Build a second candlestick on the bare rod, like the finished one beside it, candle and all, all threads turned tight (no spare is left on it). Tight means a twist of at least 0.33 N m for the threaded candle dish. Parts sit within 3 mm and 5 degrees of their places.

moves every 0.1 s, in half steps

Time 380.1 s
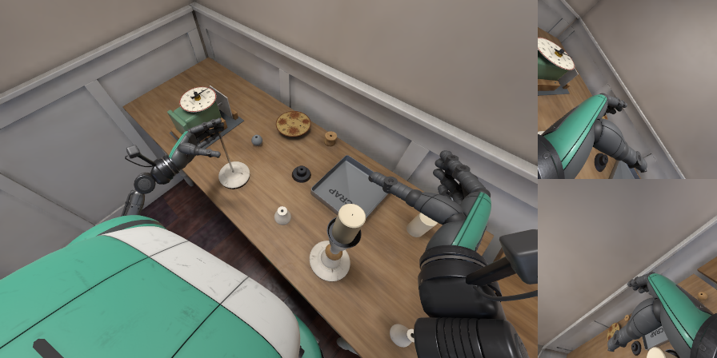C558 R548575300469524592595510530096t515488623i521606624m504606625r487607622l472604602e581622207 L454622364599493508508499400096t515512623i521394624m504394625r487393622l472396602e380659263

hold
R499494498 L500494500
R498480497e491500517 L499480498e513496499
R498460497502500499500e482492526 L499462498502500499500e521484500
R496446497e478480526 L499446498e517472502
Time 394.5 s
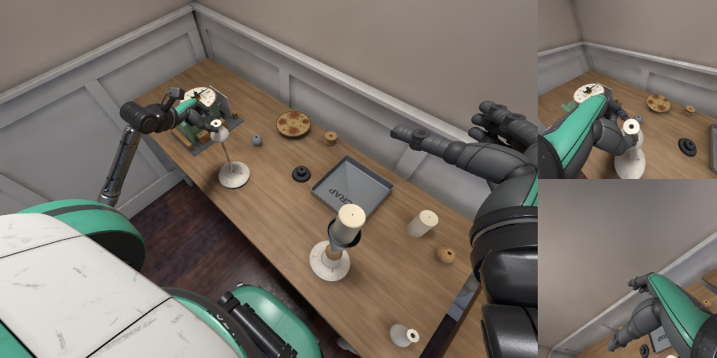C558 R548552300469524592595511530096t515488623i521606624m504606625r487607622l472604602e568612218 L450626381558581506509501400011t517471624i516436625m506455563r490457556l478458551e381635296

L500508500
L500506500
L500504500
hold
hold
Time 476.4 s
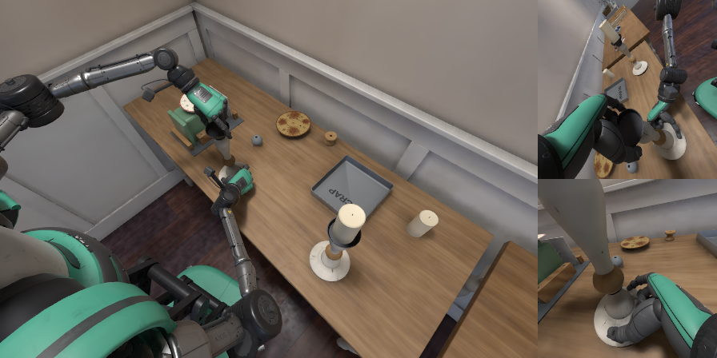C558 R455689378459569560581498558053t523501624i519595625m506544566r490541559l478541554e481641256 L452630380503600504412501548047t515493624i515406626m506455563r490457556l478458551e354584366

Rt493510501i497488501m500500497l500501498 L505500504490392506500t500505500i500501500m500501504r500501502l500501501
Rt493508501i497489501m500501498r500501498 L505500504492398502500t500505500i500503499m500501505e462460498
Ri496489501m500501500r500501500 L503502505496404500500m500501505l501503503
Rt493510500i497488501 L502502503500408500500m500500505r500502506l501502505
Rt493511500i497487501 L500502504500404500500i500499500m500500505l501501504e504486500
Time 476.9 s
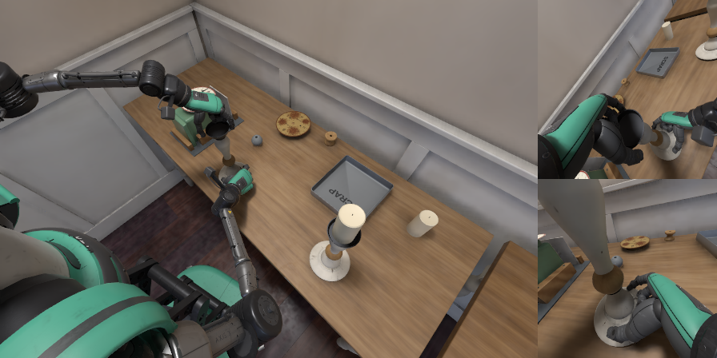C558 R455689377459569560582498558054t523501624i519595625m506545564r490542558l478541552e481642256 L452630380499600501407500464050t515498624i515410625m506457570r490459561l478461555e345576366

Ri497486501m500500499r500500499 L503502505500400500500m500500504r500500504
Ri496487501l500500499 L504502507502394499500m500500503r500499503l500500502
Rt493509501i496488501 L502502508502390499500r500500502e570492502
Rt493508501i496489501m500500501l501500500 L502502508502386499500r500500502l500500502e586490498
Rt492507501i496490501m500500502r500500501l501500501 L502502508501388502500e596492492
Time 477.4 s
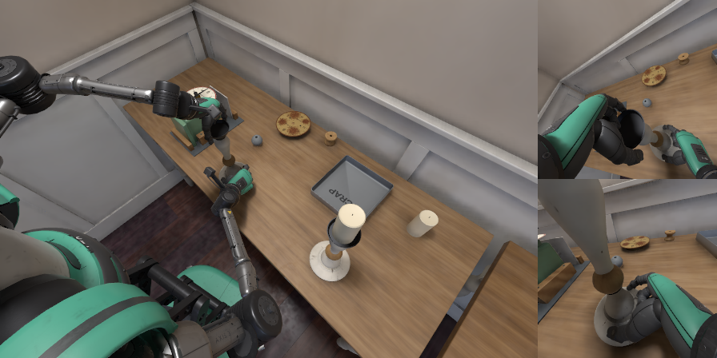C558 R455689377459569560582498558054t523501624i519595625m506545564r490542557l478541551e481642256 L452630380501600501474501403051t515498624i515409625m506457574r490459565l478461558e357574366

Rt492508501i496489501r500500502l501500502 L503500505501404502500r500500501l501500502
Rt493511500i497487500r500500501l500500501 L500502504499424503500
Rt493514500i497484501m500500499r500500499 L499502503499456503500
Rt493516500i497482501m500500498l500500499
Rt493514500i497484501r499501498
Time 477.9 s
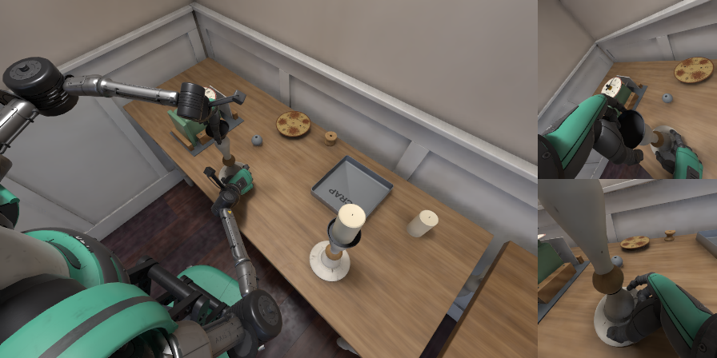C558 R455689377459569560582498558054t523501624i519595625m506545564r490542557l478541552e481642256 L452630380500600501519501402051t515498624i515409625m506457574r490459566l479461560e372575364

Rt493512501i497485501l500501499
Ri497486501 L501504506
Rt493510501i497487501
Rt493511500 L502504508
Rt493513500i497484501 L503506510
Rt493514500i497483501 L503506510
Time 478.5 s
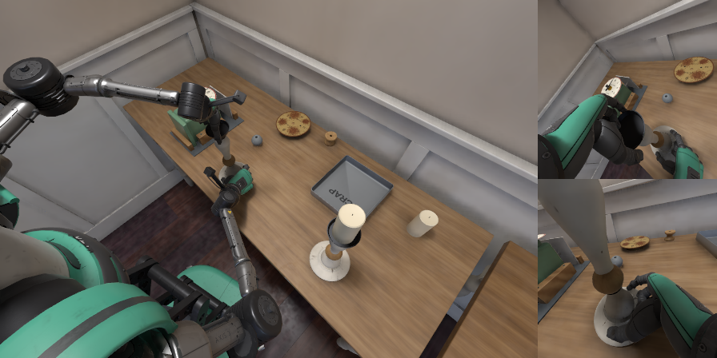C558 R455689377459569560582498558054t523501624i519595625m506545563r489543556l478542551e481642256 L452630380500600501518501402051t515498624i515409625m506457574r490459566l479461560e372575364

Ri497484501
Rt493512501i497485501m500501499
Ri497486501
Rt492511501i496487501
Rt493512500i496486500 Lt500494500i500504500
Rt493514500i497484501 L500502504500502500500i500505500
Ri497483501 L499504503500504500500t500494500i500505500
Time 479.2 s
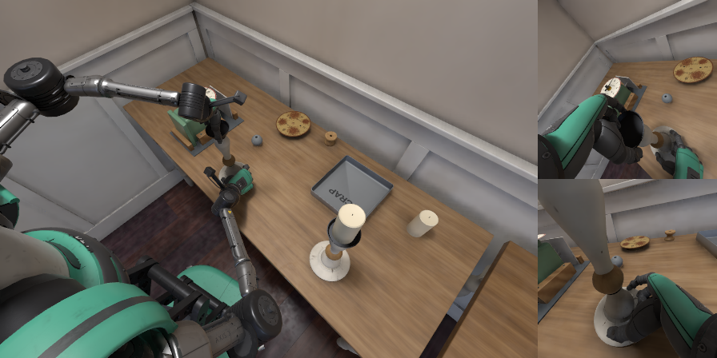C558 R455689377459569560582498558054t523501624i519595625m506546563r489543556l478542551e481642256 L452630381500600501517501402045t515495624i515413625m506457574r490459566l479461560e372575364

Rt493513500i497484501 L499502503500508500500t500500501i500505500
Rt492512501i496486501 L498502505498516501500t500496500i500502500
Rt492511501 L498502505498534501500t500490500i500507500m500500498r500500499l500500499
Rt492510501i496487501 L500504504497558499500t500482499i501514499m500500497r500500497l500500497e446490509
Rt493511500m500499501 L500504504497584499500t499478498i501519498m500500497
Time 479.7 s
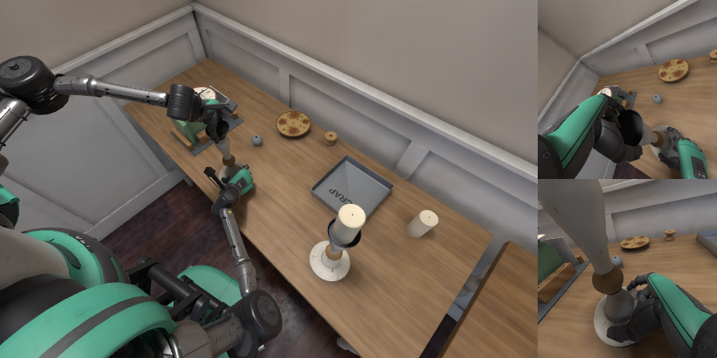C558 R455689377459569560582499558054t523501625i519595625m506546563r489543556l478542551e481642256 L452631380500600501487501401040t516491624i515416625m506457572r490459564l479461558e366574365

Rt493514500i497484501 L498502505497600499500t500481499m500500497r500500497l501500497
Rt493515500i497482501 L498502505497608499500t500481498m500500497r500500497
Rt493514500i497483500m500500499 L500502504497608499500t499484499i501515499m500500497l501499498e424504499
Rt493513500i497484500 L501502506497604499500t498487499i501513499m500500497r500500497l500499498
L501502506496598497500t498489500i501511500m500500497l500500498
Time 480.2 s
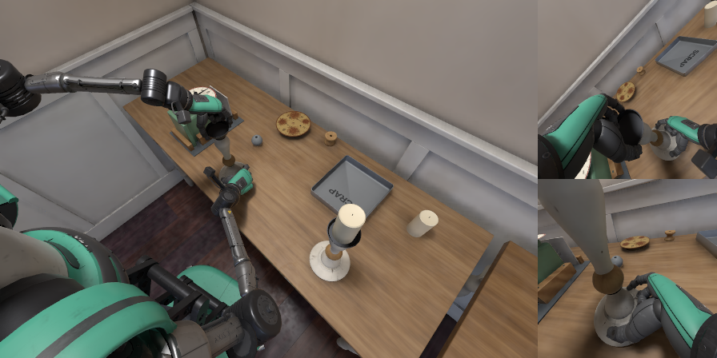C558 R455689378459569560582498558054t523501624i519595625m506545563r489543556l478542551e481641256 L452631380499600501413500450040t516491624i514416625m506456567r490459560l479460554e347575366

Rt493511500i497486501 L501502506496594497500t498490500i501510500m500500497r500499497l500500498
Rt492508500i496489501m500500501 L499502507499592498500i501509500m500500497l500499498
Rt492506501i496491501m500500502r500499501l501499501 L502502508499594498500t499489499i502512500m500499498r499499498
Rt492505501i496492501m500499504r500499503l501498502 L502502508497596499500t499486499i502514499m500499498r499499498l500499499
Rt492504501i496493501m500499505r500499504l501498503 L502502508497600499500t499485499i501515499m500499499l500499499
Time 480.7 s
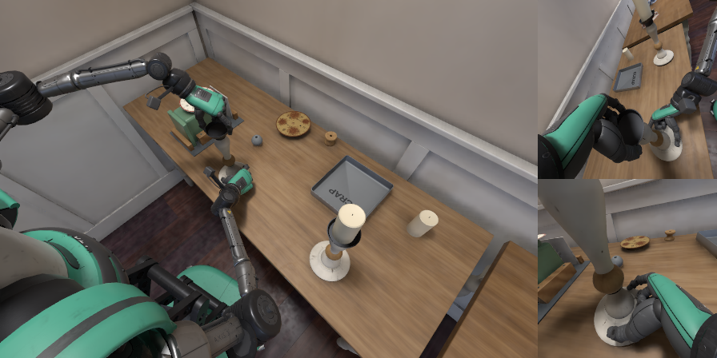C558 R455689378459569560582499558053t523501625i519596625m506544566r490542558l478541553e481641256 L452631380501600500404500529040t516491624i516416625m506455563r490458557l478459552e348582366

Rt492505500i496492501r500499504l501499503 L504502507498606501500r500499499e586522498
Rt492508500i496488501r500499502 L504502507498608501500t498487499i500513499r500499499e606506494
Rt493511500i497485501m500501499r500500499l500501499 L504500507498610501500t498488499e624498484
Ri496486501m500500497r500501497 L504500507498600501500i500512500e622494473
Rt492509501i496487501m500500497l500501498 L504500507498584501500t498490500i501512500e612488467
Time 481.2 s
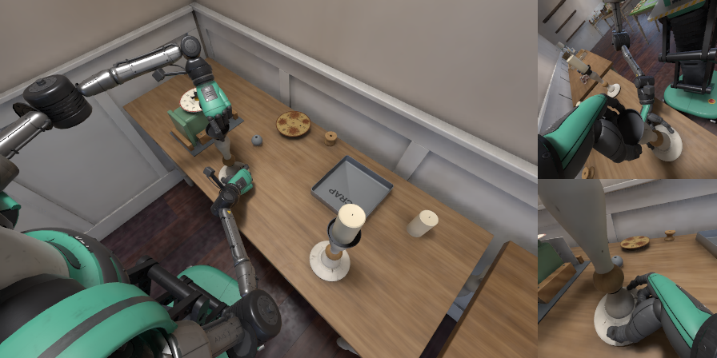C558 R455689378459569560582498558053t523502624i519596625m506544566r490542559l478541554e481642256 L452631380501600500463501593040t516490624i515415625m506455563r490457556l478458551e373584363

Rt492508501i496488501m500500498 L503498505498558501500
Rt492507501i496489501 Lt498490499
Rt492508500i496488501 L503500505499508503500t498487499i500515499
Rt493512500i497485501 Lt498485499i500517499
Rt493513500i497483501m500501499r500501499l500500499 Lt498486499i500516499
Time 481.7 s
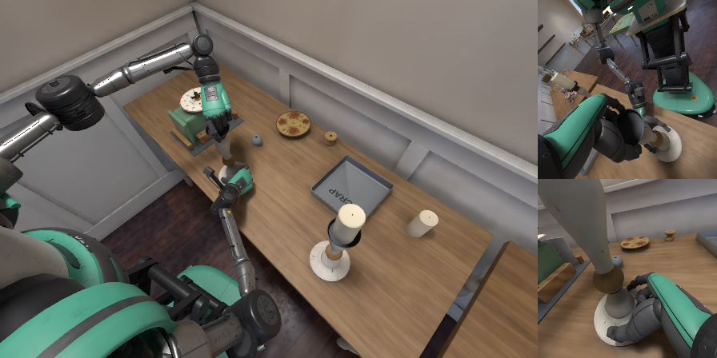C558 R455689378459569560582498558053t523501624i519596625m506544565r490542558l478541553e481642256 L452631380500600499481501598040t516490624i516415625m506455563r490457556l478458551e384583360

Ri497484501r500501498 Lt499487499
Rt492511501i496486501m500500498l500501498 L505498504500498500500t499493500i500508500
Rt492510501m500500499 L503498505500494500500t501500500i501500500
Rt492509500i496487501l501500500 L503500505500480500500t500501500i500499500
Rt493511500i497486501 L505500504500456500500t500501500i500499500
Rt493513500i497484501 L502502503500426500500t500502500i499499500
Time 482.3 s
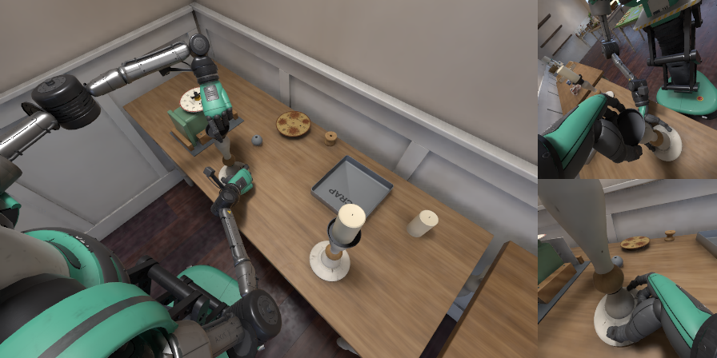C558 R455689378459569560582498558054t523501624i519595625m506545563r490543556l478542551e481642256 L452631381500600500467500594043t515492624i516413625m506455563r490457556l478458551e378583362

L499502503500400500500t500502500i499498500e377506529
Rt492511501i496486501 L499502503499386498500t500506500i499495500m500501504r500500503l500501503
Rt492510501i496487501 L501500502499382498500t500505500i500496500m500502507r500501504e382484510
Rt492509501i496488501 L503500501499388498500m500502507r500502507l501502506
Rt492511500i496486501 L503500501499398498500t500501500m500500506
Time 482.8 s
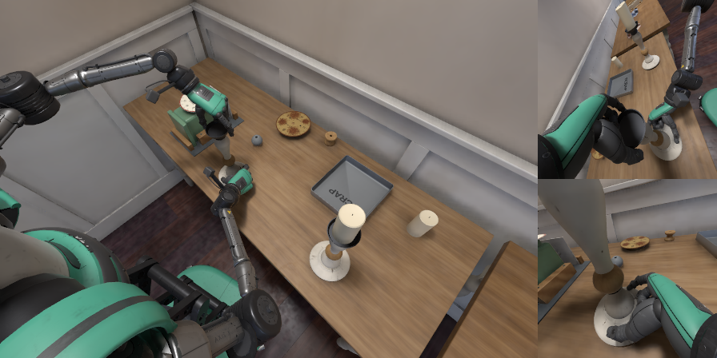C558 R455689378459569560582498558054t523501625i519596625m506545563r490543556l478541551e481642256 L452630381499600500407499538050t515498624i515408625m506457568r490458559l478459554e351582366

Rt493513500i497483501 L504502503499406498500m500499504r500499503l500500503
Rt493514500i497482501 L504502503500410500500m500499503r500500502l500500502
Ri497483501 L502502503500410500500r500500502
Rt492512500i496484501l500500499 L502500503500408500500r500501502
Ri496485501 L503502505500400500500l501500501
